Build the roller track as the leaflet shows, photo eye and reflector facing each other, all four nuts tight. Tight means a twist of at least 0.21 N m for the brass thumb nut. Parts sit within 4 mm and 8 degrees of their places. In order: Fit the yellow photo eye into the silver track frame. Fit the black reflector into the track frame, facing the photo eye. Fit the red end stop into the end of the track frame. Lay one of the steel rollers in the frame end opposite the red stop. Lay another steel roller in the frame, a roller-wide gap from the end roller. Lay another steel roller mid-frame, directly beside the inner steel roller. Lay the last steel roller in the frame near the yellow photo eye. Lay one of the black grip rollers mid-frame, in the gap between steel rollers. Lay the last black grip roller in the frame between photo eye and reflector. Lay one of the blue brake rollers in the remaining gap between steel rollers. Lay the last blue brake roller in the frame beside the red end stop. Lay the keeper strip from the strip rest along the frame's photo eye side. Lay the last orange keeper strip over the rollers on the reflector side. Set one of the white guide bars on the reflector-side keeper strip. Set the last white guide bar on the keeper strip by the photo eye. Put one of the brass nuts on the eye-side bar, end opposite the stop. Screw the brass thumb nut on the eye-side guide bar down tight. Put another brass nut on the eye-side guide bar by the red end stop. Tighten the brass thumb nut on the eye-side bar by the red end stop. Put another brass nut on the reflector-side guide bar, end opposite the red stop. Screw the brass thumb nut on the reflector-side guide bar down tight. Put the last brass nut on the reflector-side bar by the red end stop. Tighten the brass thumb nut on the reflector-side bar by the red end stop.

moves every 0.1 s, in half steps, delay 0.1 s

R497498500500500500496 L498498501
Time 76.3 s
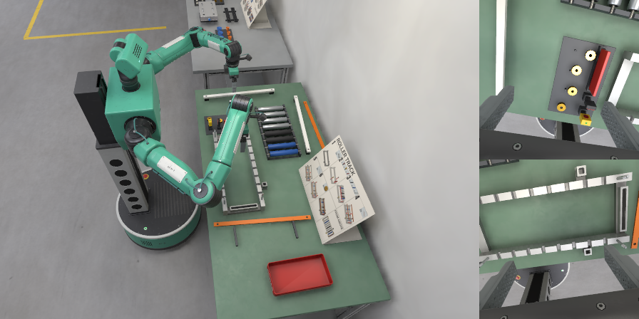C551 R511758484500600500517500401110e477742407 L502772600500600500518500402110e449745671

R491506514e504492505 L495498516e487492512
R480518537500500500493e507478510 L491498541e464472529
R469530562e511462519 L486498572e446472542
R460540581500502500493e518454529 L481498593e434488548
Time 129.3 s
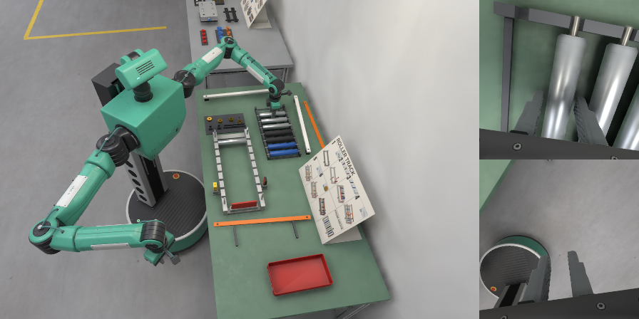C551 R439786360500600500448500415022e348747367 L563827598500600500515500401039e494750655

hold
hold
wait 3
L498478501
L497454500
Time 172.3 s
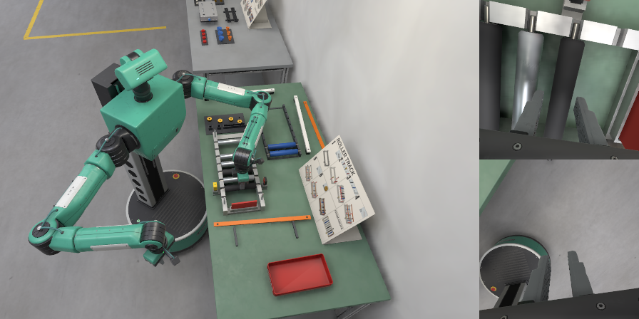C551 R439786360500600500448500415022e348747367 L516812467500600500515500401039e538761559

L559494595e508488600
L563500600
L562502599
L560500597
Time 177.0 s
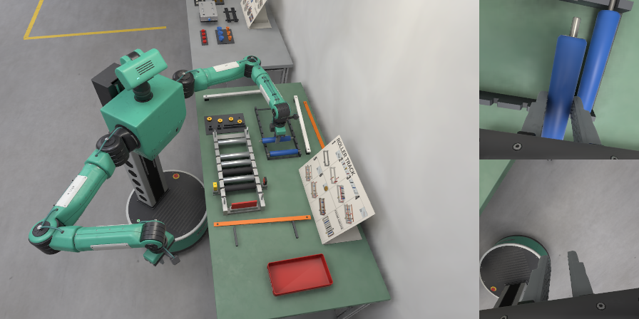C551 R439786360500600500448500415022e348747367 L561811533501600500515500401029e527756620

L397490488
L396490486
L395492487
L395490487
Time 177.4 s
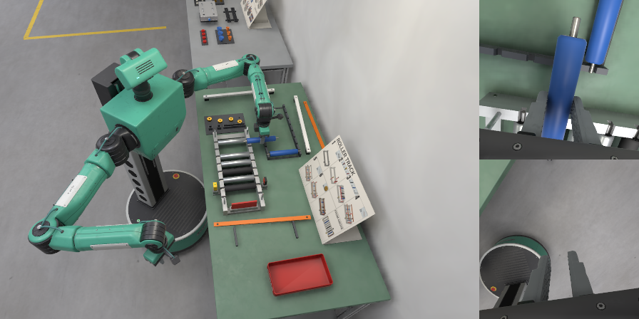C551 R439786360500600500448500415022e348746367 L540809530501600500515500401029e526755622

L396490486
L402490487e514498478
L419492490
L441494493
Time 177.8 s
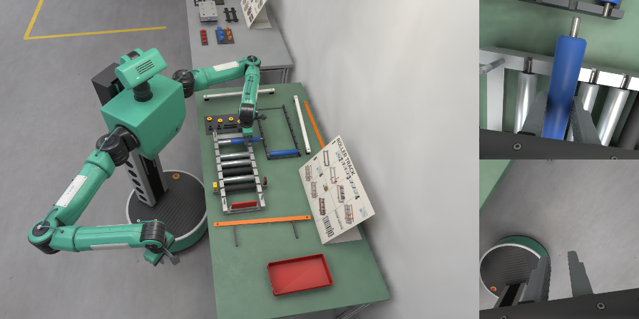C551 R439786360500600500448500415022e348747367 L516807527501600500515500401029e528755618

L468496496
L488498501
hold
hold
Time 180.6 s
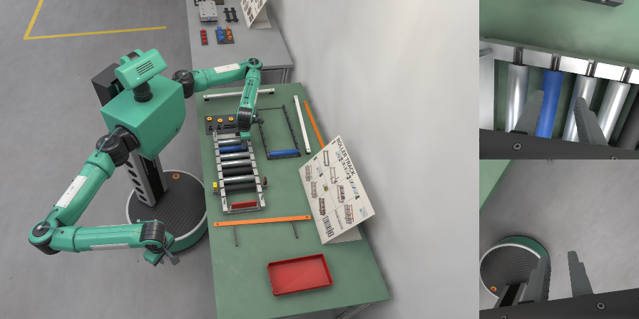C551 R439786360500600500448500415022e348747367 L521810524500600500515500401039e529757616

L607502491
L609502490e509498481
L610502492e510494480
L606502493e513496471
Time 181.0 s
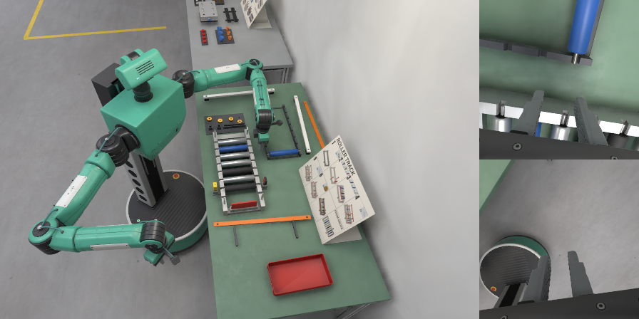C551 R439786360500600500448500415022e348747367 L544811522499600500515500401039e530757614

L585502495e511502475
L564500496e509502479
L533500498e507500483
hold
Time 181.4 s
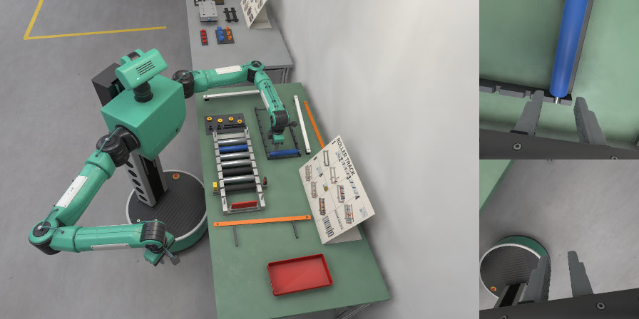C551 R439786360500600500448500415022e348747367 L560812521499600500515500401039e532757610

hold
hold
hold
hold
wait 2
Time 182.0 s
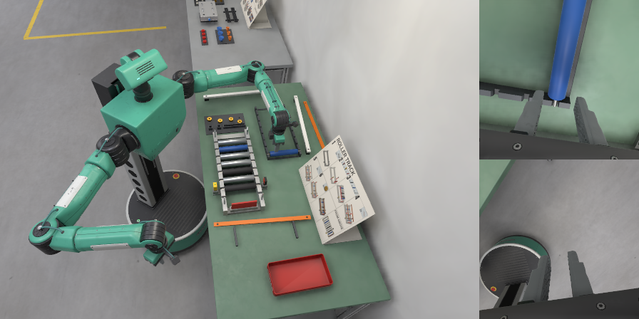C551 R439786360500600500448500415022e348747367 L561812521500600500515500401039e532756609

L500500503
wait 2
L498498501
L510502503
L526508506
L549520509
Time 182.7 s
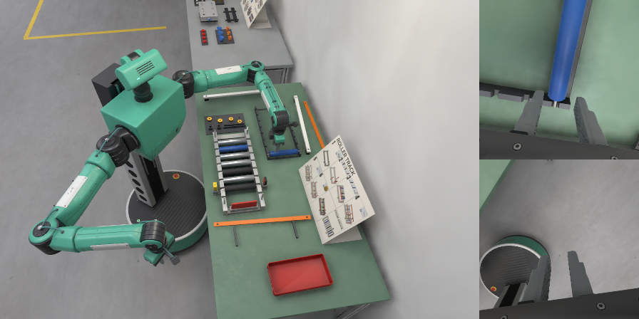C551 R439786360500600500448500415022e348747367 L561812521500600500515500401039e532757609

L564532510
L557544511
L532550507
L511546505
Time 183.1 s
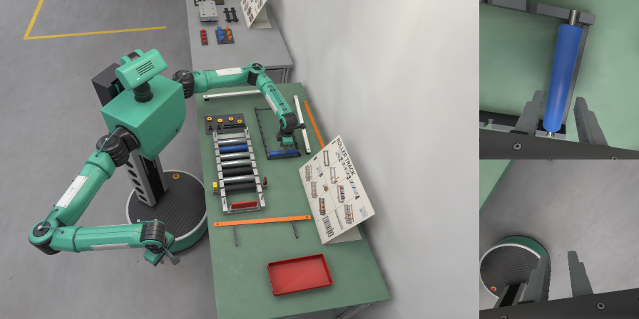C551 R439786360500600500448500415022e348747367 L574820523500600500515500401039e533760606

L501534502
L498522501
hold
hold
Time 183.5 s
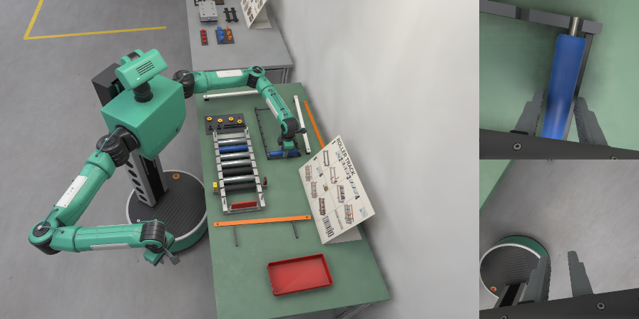C551 R439786360500600500448500415022e348747367 L574827523500600500515500401039e533763606

hold
L498498501498500501461
hold
hold
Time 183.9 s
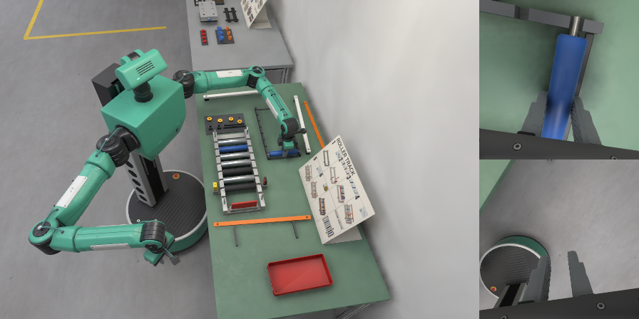C551 R439786360500600500448500415022e348747367 L574827523500600500515500401029e533763606

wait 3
L498478501
L496454498e503478498
L485428483
L471418467
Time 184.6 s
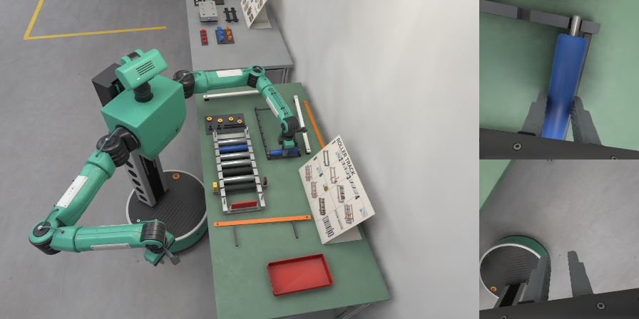C551 R439786360500600500448500415022e348747367 L574823523499600500515500401029e533761606

L453434442
L439460423
L434478412e520494432
L432482413e517496428
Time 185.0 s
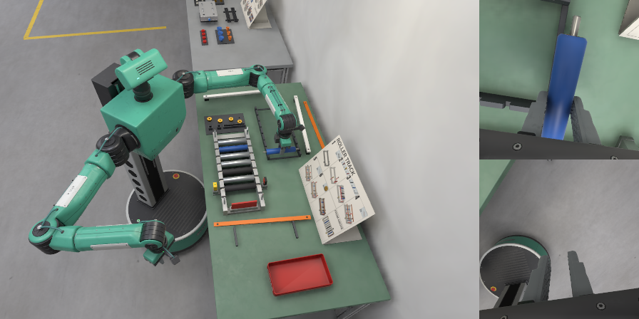C551 R439786360500600500448500415022e348747367 L564810509500600500515500401029e536757596

L432482413e515498425
L431482414e512500422
L431484414e511498416
L432482413e508492415
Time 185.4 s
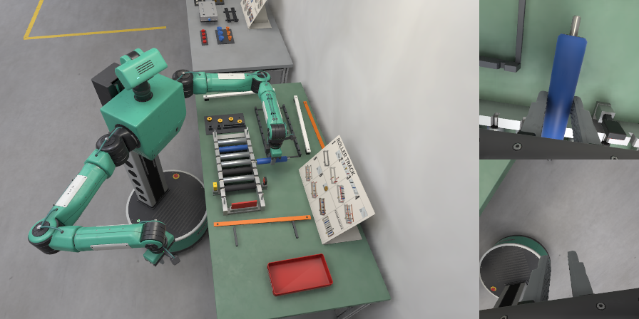C551 R439786360500600500448500415022e348746367 L550807491499600500515500401029e539756581

L433482415
L433482415500500500500
L432482413
L432482413
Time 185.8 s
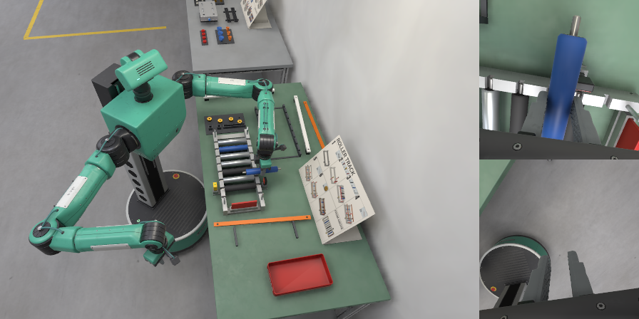C551 R439786360500600500448500415022e348747367 L538804474499600500515500401029e540755567

L433486415
L435492421e481492410
L453514445e484504437
L474530472
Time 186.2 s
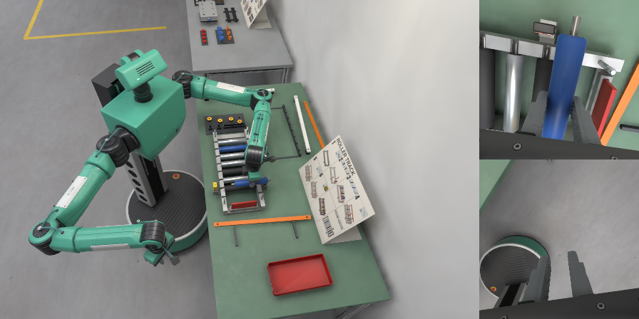C551 R439786360500600500448500415022e348747367 L525802456499600501515501401029e537754547

L493526493
L498508501
L500498503
hold
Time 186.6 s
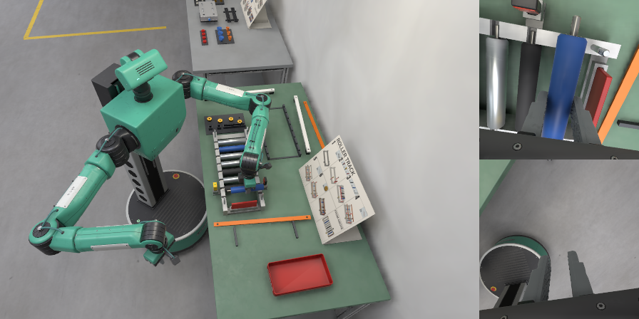C551 R439786360500600500448500415022e348747367 L522807452499600500515500401029e536756543

L497500502
L486514501
L474530499499500498500
L472542498
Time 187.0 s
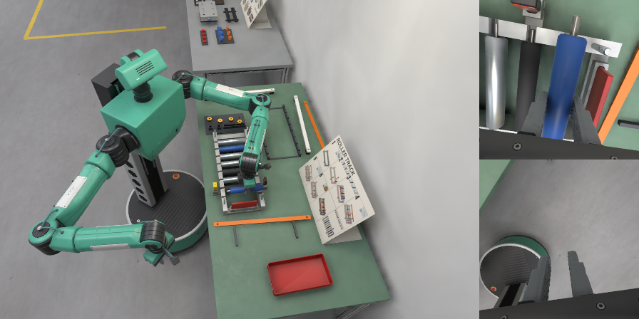C551 R439786360500600500448500415022e348747367 L520809451500600500515500401029e535758543

L478546501
L488540501
L495532504
L500524503
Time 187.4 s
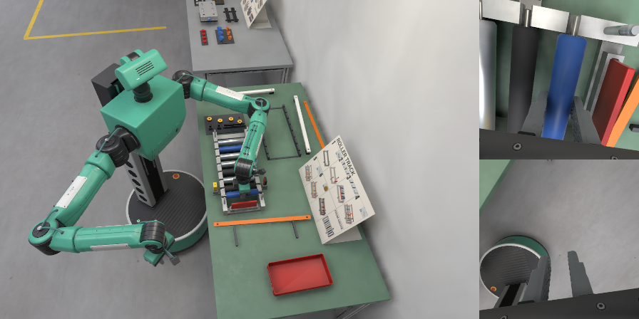C551 R439786360500600500448500415022e348747367 L516818451500600500515500401029e534763542

L500520503
L500510503
L500502503
hold
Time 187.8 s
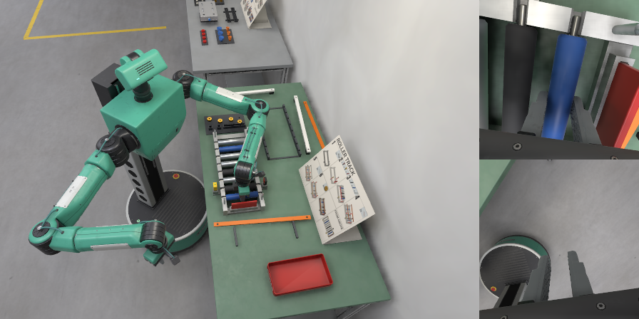C551 R439786360500600500448500415022e348747367 L516822451500600500515500401029e534765542

hold
L500498503500500500515
L500498503500500500510
hold
hold
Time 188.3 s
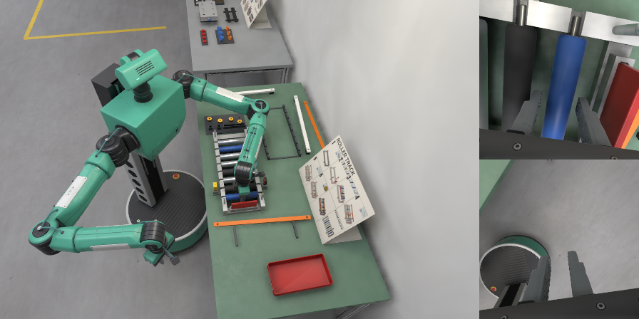C551 R439786360500600500448500415022e348747367 L516822451500600500515500401039e534765542

L498490501
L498472501e501482494
L498450501e503468493
L497432500
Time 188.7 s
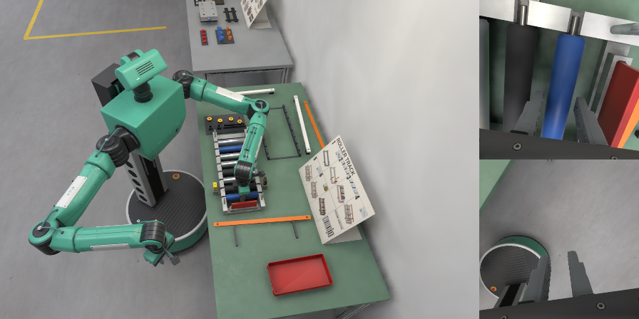C551 R439786360500600500448500415022e348747367 L516820451500600500515500401039e534764542

L489422491
L474416474500502500500
L460428455500504500500
L446450436500506500500
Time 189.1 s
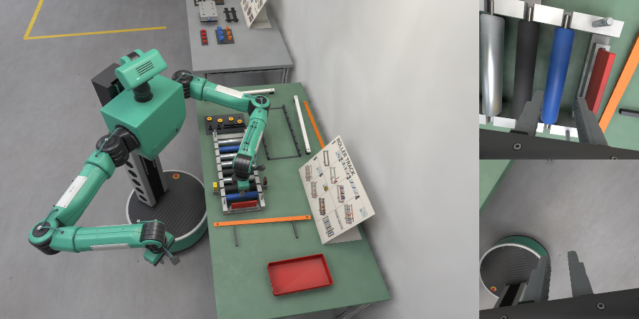C551 R439786360500600500448500415022e348747367 L513803447500600500514500401039e533754535

L436474425500506500500e460478411
L434492422500506500500
L435508424500506500500
L437528427500506500500
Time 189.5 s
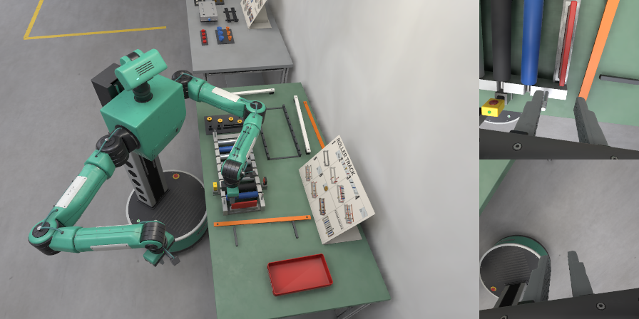C551 R439786360500600500448500415022e348747367 L502798433500600500511500401039e527751522

L447550437
L460572452497504500500
L476578473
L490566490e485532486
